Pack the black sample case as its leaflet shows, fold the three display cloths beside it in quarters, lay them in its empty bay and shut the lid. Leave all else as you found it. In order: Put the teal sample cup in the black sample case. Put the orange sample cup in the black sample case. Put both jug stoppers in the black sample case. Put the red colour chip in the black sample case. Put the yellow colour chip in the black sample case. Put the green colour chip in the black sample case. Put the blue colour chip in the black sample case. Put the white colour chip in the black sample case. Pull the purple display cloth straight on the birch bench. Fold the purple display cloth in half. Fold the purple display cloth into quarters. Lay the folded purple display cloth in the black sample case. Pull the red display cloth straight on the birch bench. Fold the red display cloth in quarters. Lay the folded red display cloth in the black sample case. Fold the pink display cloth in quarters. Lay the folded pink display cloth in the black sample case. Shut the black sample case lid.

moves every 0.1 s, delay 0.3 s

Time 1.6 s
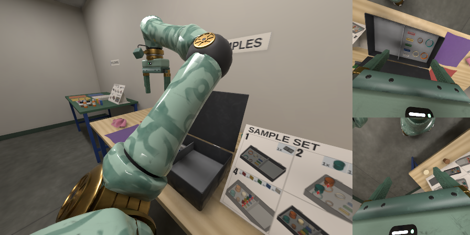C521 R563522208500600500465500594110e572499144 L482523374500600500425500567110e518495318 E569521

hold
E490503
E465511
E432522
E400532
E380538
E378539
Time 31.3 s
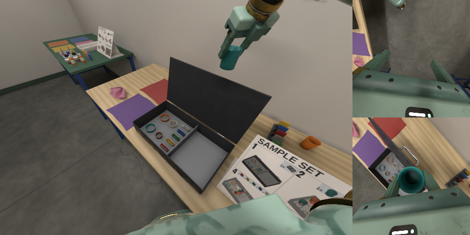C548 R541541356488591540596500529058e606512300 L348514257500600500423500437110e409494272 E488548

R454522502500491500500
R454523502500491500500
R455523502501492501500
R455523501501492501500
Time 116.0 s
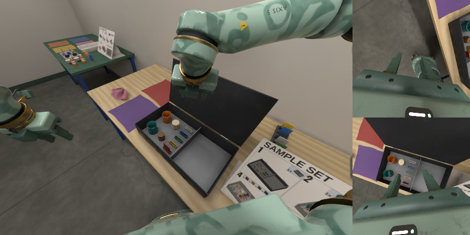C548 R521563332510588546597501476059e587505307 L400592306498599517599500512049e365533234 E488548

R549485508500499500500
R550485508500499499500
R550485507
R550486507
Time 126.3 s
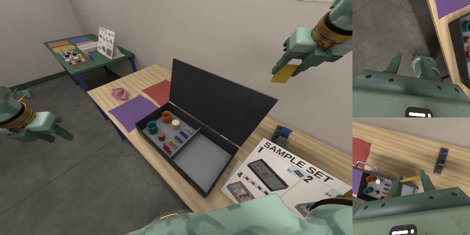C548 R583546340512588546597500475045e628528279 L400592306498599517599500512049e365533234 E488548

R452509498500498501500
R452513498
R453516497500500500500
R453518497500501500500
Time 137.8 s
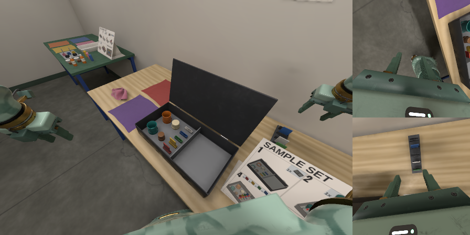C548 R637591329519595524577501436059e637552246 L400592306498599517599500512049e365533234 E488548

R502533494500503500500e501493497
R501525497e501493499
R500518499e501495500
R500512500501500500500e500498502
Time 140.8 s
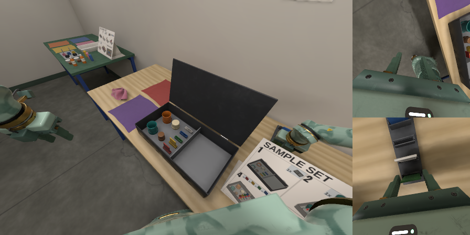C548 R638644326521595522572500430059e636544260 L400592307498599517599500512049e365533234 E488548

hold
R500500500500500500494
hold
hold
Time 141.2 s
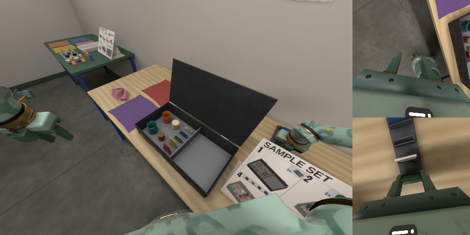C548 R638645326521595522572500430047e636544260 L400592306498599517599500512049e365533234 E488548

hold
R500500500500500499494
hold
hold
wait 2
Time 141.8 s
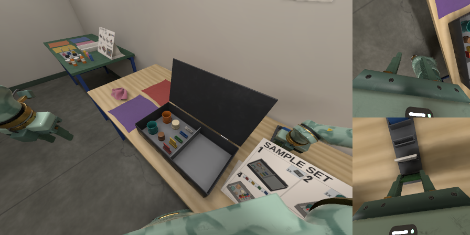C548 R638644326522595522572500430045e636544260 L400592307498599517599500512049e365533234 E488548

R500498499
R500496499
R500493500
R500489500
R500482500
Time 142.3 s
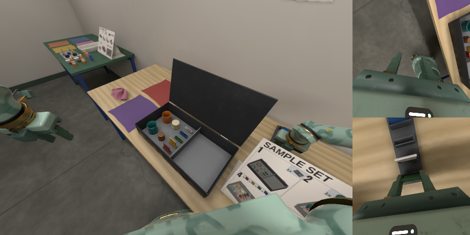C548 R638644325522595522572500430045e636544259 L400592306498599517599500512049e365533234 E488548

R500476499
R499470500
R499466501e503494485
R499461502500499501500
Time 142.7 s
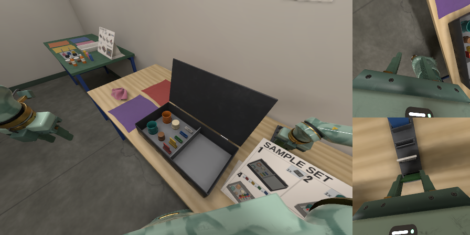C548 R638638325522595522572500430045e637544254 L400592306498599517599500512049e365533234 E488548

R499457504500498501500
R499454506499496500500
R499453508499495500500
R498452509500495500500
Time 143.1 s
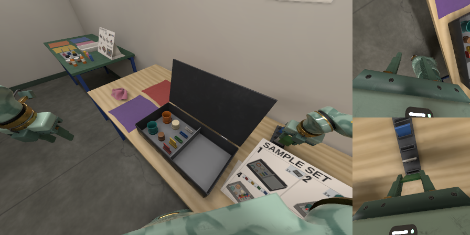C548 R638623326521595523573501431045e638542248 L399593307498599517599500512049e365533234 E488548

R498451510500495500500
R498451511500494500500
R498451512500494500500
R498452512500494500500
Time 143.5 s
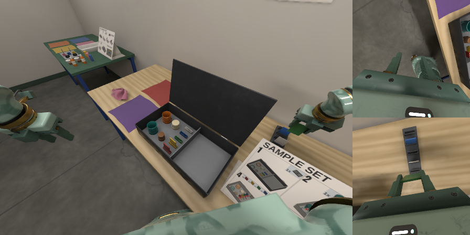C548 R637602329520595524577500437045e638540246 L400592307498599517599500512049e365533234 E488548

R497453511499494500500e499501514
R492456510500494500500
R485459509500494500500
R478465507500494500500
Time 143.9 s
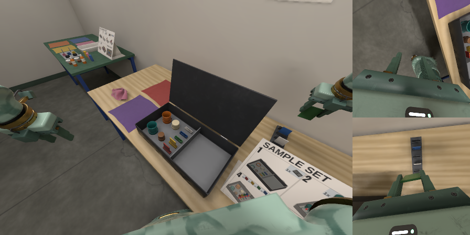C548 R637581334517595526583500444045e638539250 L400592307498599517599500512049e365534234 E488548

R471471506500493500500
R463476504500493500500
R457480503499493500500
R454483502499493500500
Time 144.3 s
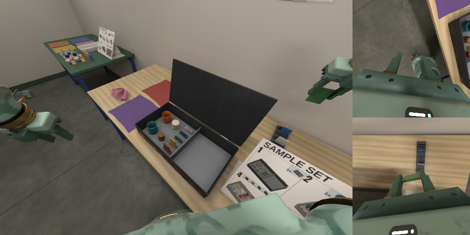C548 R629564337515595528588501452045e637537257 L400592307498599517599500512049e365533234 E488548

R452484502500492501500
R452484502500492501500
R451484501500493501500
R451484501500493500500
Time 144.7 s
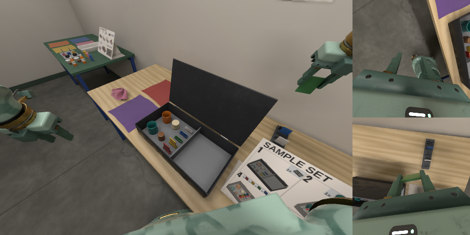C548 R611556338512595528592500462045e634536267 L400592307498599517599500512049e365533234 E488548

R452485502500493500500e484486528 Le499500500
R452487502500493500500e483481524
R452490500500494501500e483480522
R453496500500495501500e481484523
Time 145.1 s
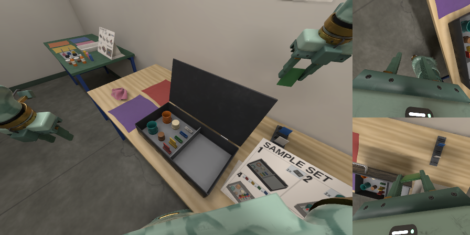C548 R590549339509595530596500472045e628533281 L400592307498599517599500512049e365533234 E488548

R453500501e479487524
R453507500500498501500e478491524
R454513500
R454516501
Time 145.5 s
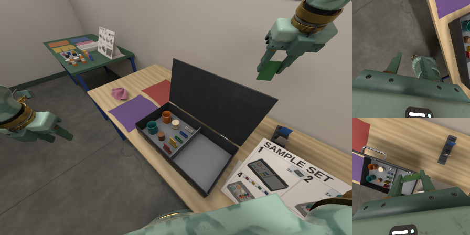C548 R569546340506595530598500480045e620525291 L400592307498599517599500512049e365534234 E488548

R453519500500501500500
R454520500
R454520500
R454519500500501501500e465503522
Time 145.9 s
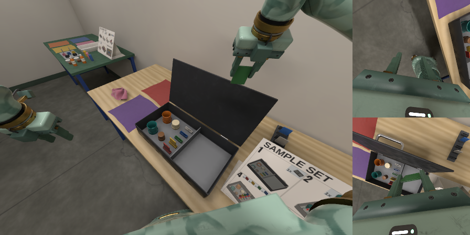C548 R549551340506595530598500481045e608524303 L400592306498599517599500512049e365534234 E488548

R455520500e465503519
R457521501501502501500e463509518
R460524501501503501500e465511515
R467528501500505501500e470509511
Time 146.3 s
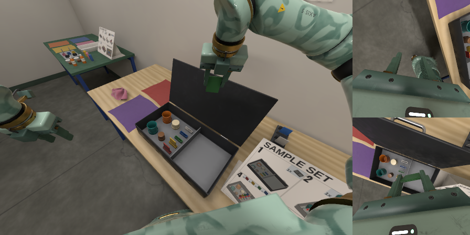C548 R529560340507595530598500479045e592526312 L400592307498599517599500512049e365534234 E488548

R474533501501507501500e473513509
R481539501501510501500e480517507
R486542502500512500500e483517505
R492546502500513500500e485518504
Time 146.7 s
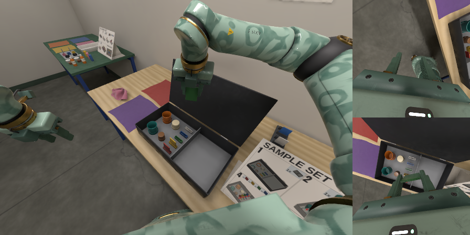C548 R513572341508595529596500473045e578531318 L400592307498599517599500512049e365534234 E488548

R496548502500514500500e488521503
R497549502500515501500e489522502
R497547502501514501500e489521501
R498546501501512500500e489520500
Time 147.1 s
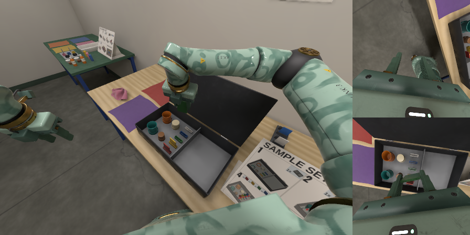C548 R508590342514595527590500456045e571538320 L400592306498599517599500512049e365534234 E488548

R499544500500510500500e490520499
R499541500500509500500e491521498
R499539499500507501500e492519498
R500534499500505501500e492513499
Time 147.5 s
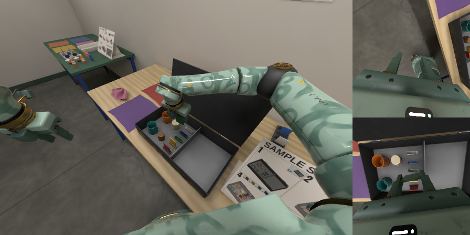C548 R506611343519595524579500439045e566547320 L400592307498599517599500512049e365534234 E488548

R500528499500503500500
R500522499500502500500
R500516499
R501511499
